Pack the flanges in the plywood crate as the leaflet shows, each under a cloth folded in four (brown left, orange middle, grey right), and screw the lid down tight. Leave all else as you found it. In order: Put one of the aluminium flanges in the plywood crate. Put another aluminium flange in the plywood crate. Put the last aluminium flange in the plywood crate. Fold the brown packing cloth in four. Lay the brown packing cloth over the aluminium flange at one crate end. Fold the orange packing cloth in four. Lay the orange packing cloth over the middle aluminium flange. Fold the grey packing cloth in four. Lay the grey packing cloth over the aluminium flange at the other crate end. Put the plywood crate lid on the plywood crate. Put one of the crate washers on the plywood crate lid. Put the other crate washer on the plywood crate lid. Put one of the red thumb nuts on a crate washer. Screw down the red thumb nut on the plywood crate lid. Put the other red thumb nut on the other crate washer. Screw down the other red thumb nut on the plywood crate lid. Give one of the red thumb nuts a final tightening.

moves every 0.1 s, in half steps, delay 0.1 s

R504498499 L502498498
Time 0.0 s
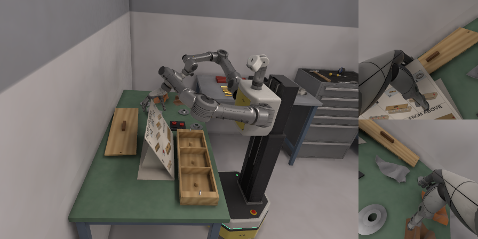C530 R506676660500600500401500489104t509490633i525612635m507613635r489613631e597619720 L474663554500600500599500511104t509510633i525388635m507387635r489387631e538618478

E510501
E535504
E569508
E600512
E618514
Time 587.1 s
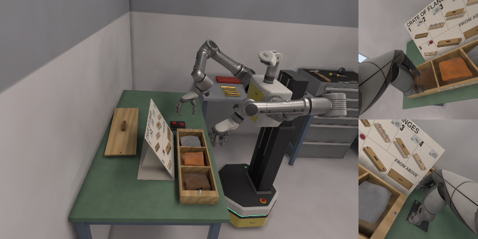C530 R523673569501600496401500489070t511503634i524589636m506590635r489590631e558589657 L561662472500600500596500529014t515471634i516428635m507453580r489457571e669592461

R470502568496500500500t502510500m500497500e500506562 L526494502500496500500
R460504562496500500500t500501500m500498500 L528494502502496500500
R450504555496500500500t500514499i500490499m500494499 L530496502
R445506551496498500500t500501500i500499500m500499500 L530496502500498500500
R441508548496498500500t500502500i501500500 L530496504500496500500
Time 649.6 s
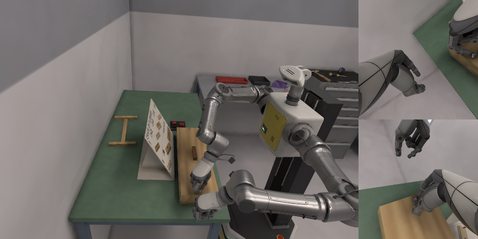C530 R539696428501600500429501430004t517536623i518566624m507547574r490544567e564621530 L538691389500600500600500502014t515471634i516428635m507453580r489457571e647635368

Rm499500502
Ri500500499m499500502r500500502
Rm500500502
Rm500500502r500500501
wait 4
R502492502
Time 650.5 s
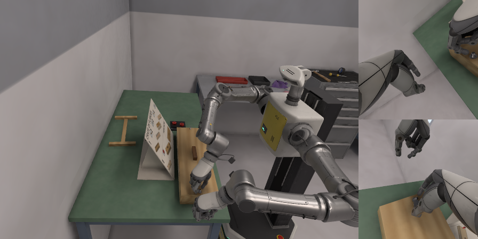C530 R539696428501600500429501430006t517535623i518568624m507547580r490543571e564621530 L538691389500600500600500502014t515471634i516428635m507453580r489457571e647635368

R502484504
R502474506
R501468510
R501468518500502500500
R500472526500504500500
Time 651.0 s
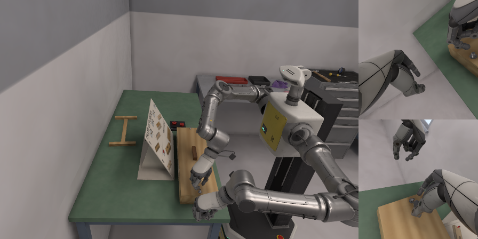C530 R539690430501600500428500430006t517535623i518568624m507547580r490543571e564617533 L538691389500600500600500502014t515471634i516428635m507453580r489457571e647635368

R500476532500504502500
R500478536500506502500
R500480536
R502482534502504500500
R500484528502504500500
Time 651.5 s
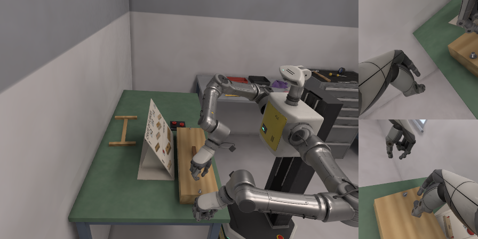C530 R538685438500600500425500433006t517534623i518568624m507547580r490543571e563610540 L538691389500600500600500502014t515471634i516428635m507453580r489457571e647635368

R501488520
hold
hold
hold
R501498514500502500500e500498504
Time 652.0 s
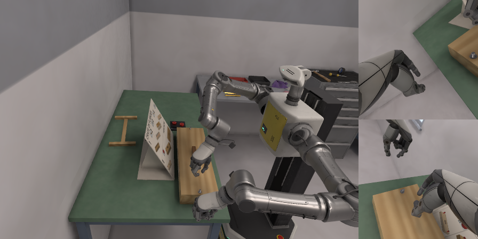C530 R538684441500600500425500434006t517534623i518568624m507547580r490543571e562609542 L538691389500600500600500502014t515471634i516428635m507453580r489457571e647635368

R498496530500504500500e497490516
R495494548498506500500e494484530
R494496560500508500500e492482540
R494496568500510500500
R496496570500510500500
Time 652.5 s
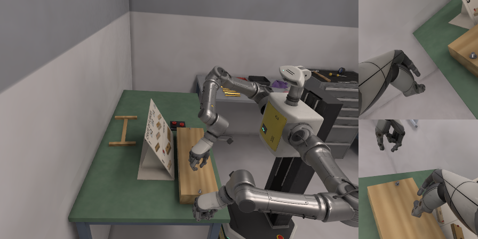C530 R537683453499600499421499439006t517534623i518568624m507547580r490543571e561603552 L538690389500600500600500502014t515471634i516428635m507453580r489457571e647635368

R494498572500510500500
R493496574502510500500
R494496572502510498500
R494496572500510498500
R493498574500510500500
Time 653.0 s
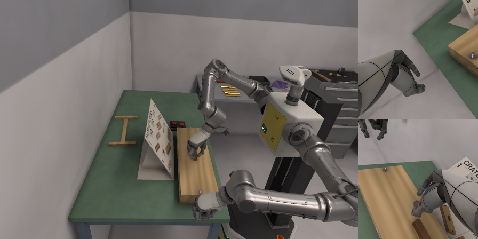C530 R534683472499600499415499447006t517534623i518568624m507547580r490543571e560598567 L538691389500600500600500502014t515471634i516428635m507453580r489457571e647635368

R493498574502512500500
R494496572502512500500e505486546
R494496570500510500500e507486549
R494496572500510500500
R494496572502510500500
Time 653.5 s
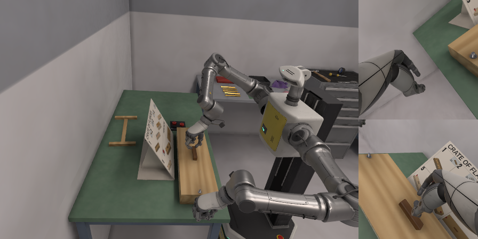C530 R532682491499600499410498455006t517534623i518568624m507547580r490543571e562593582 L538691389500600500600500502014t515471634i516428635m507453580r489457571e647635368

R494496572502510500500
R494496572500510500500
R492498572500510500500
R490500571502510500500
R490500571502510500500e511498549
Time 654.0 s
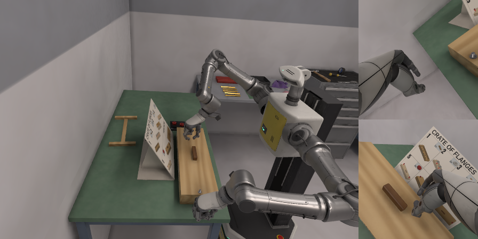C530 R530682510498600499407498464006t517534623i518568624m507547580r490543571e564592597 L538691389500600500600500502014t515471634i516428635m507453580r489457571e647635368

R488500571500510500500e513498549
R486502571500512500500e513502549
R486504571500512500500e513508545
R486502569500510500500e515506547
R484502571502510500500
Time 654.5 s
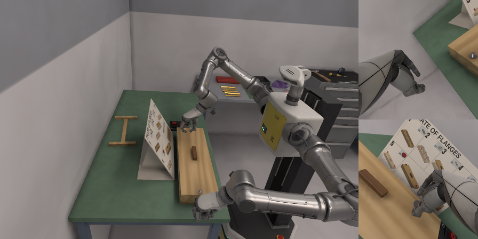C530 R526683529498600499404498473006t517534623i518568624m507547580r490543571e569592612 L538691389500600500600500502014t515471634i516428635m507453580r489457571e647635368

R486502571502510500500
R486504569500510500500
R486504571500510500500
R486502571500512500500
R486502569500512502500
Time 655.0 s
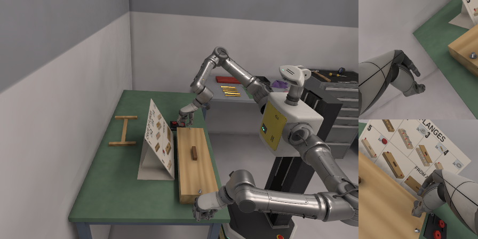C530 R521684547498600499401498483006t517534623i518568624m507547580r490543571e575595626 L538691389500600500600500502014t515471634i516428635m507453580r489457571e647635367

R486502569502510502500e524506536
R484502571502510500500e524506536
R484502569500510500500e524510538
R486504569500510500500e524510536
R486506569500512500500
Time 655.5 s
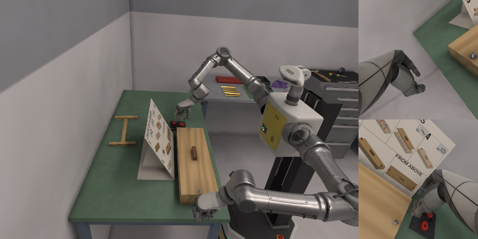C530 R517685566497600500400497492006t517534623i518568624m507547580r490543571e583597637 L538691389500600500600500502014t515471634i516428635m507453580r489457571e647635367

R482510561500510502500
R477520553500508502500
R471534540500506500500
R468546528500506500500
R467552518500506502500
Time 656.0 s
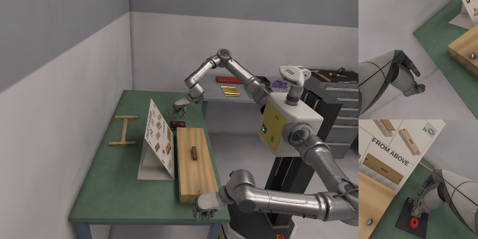C530 R510693578497600499400497500006t517534623i518568624m507547580r490543571e583602641 L538690389500600500600500502014t515471634i516428635m507453580r489457571e647636368

R471556514
R479558511e467526480
R488556507
R494544504
R498530502
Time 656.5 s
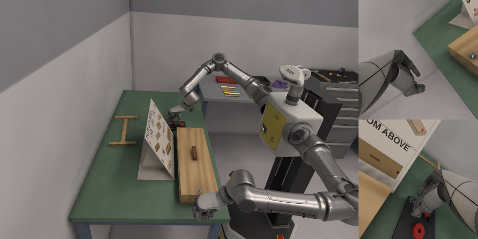C530 R504708581497600500400497501006t517534623i518568624m507547580r490543571e576609638 L538691389500600500600500502014t515471634i516428635m507453580r489457571e647635367

R502514500
hold
hold
hold
R500500502
R500502502
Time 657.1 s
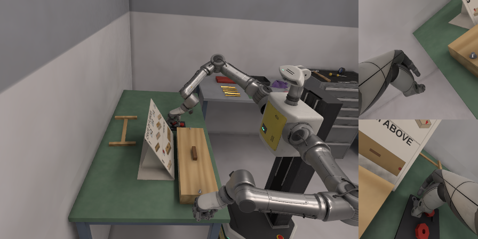C530 R504709580496600500400496501006t517534623i518568624m507547580r490543571e575610637 L538691389500600500600500502014t515471634i516428635m507453580r489457571e647635367

R500504502
R502506500
R502508500502502500500
R500506502
R500504502
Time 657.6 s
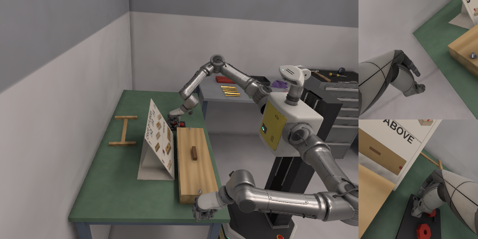C530 R504711580497600501400497502006t517534623i518568624m507547580r490543571e574611636 L538691389500600500600500502014t515471634i516428635m507453580r489457571e647635367

hold
R502500500
R502500500
hold
hold
hold
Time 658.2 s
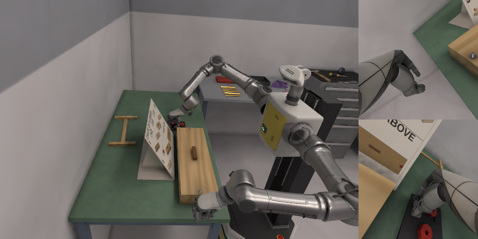C530 R504712580497600501400497502006t517534623i518568624m507547580r490543571e574611636 L538691389500600500600500502014t515471634i516428635m507453580r489457571e647635367

R502500502
R502502502
R502506502
R500506502
R500506500
hold
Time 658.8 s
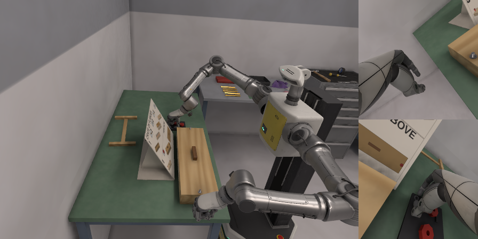C530 R503713580497600501400497502006t517535622i518568624m507547580r490543571e573612636 L538691389500600500600500502014t515471634i516428635m507453580r489457571e647635367

R504502502
Rt500499500
hold
R502500502
hold
hold
Ri500499500
R502502502
Rt500499500
R502500502t500499501
hold
Rt500499501
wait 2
Rt500503500
Rt501505500
hold
Rt501505500
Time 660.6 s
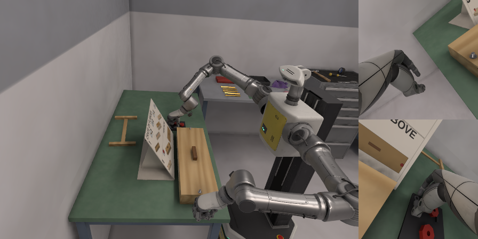C530 R503714580497600501400497502003t518538622i518568624m507547580r490543571e573612636 L538691389500600500600500502014t515471634i516428635m507453580r489457571e647635367

Rt501505500
hold
Rt501505500
Rt500501500i500499500
Rt500503499i501496499m500500498r500500498
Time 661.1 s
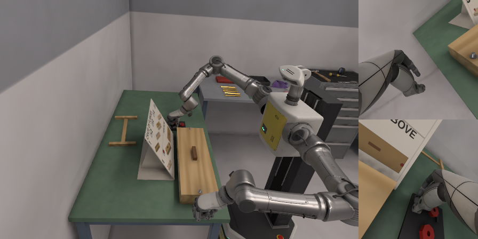C530 R503714580496600501400496502000t518543622i518568624m507547580r490543571e573612636 L538691389500600500600500502014t515471634i516428635m507453580r489457571e647635367

Rt500503498i501494498m500500496r500500497
Rt500504498r500500497
Rt500504498m500500497r500500497
Rm500500497r500500497
Rm500500497r500500497
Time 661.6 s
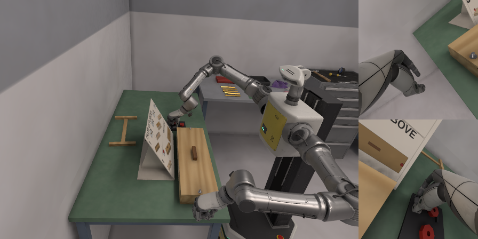C530 R503714580496600501400496502000t518543622i518567624m507547575r490543567e573612636 L538691389500600500600500502014t515471634i516428635m507453580r489457571e647635367

Rm500500497r500500497
hold
Rm500501497r500501498
hold
hold
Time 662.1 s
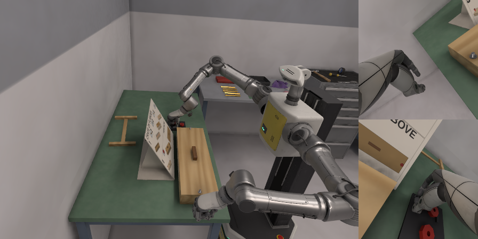C530 R503714580496600501400496502000t518543622i518567624m507548570r490544563e573612636 L538691389500600500600500502014t515471634i516428635m507453580r489457571e647635367

Rr500501499
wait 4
R502496502
hold
R502492500t500504499r499501500
R502488500t500503499i500496499m500500501r500500501
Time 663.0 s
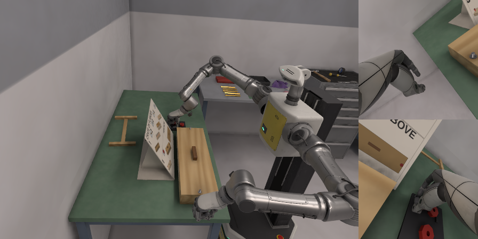C530 R503713580497600501400497502000t518543622i518567624m507548570r489545562e574612636 L538691389500600500600500502014t515471634i516428635m507453580r489457571e647635367

R502486500m500500502r500500502
R502486502m500500503
R502482502
R502480502
R502480502
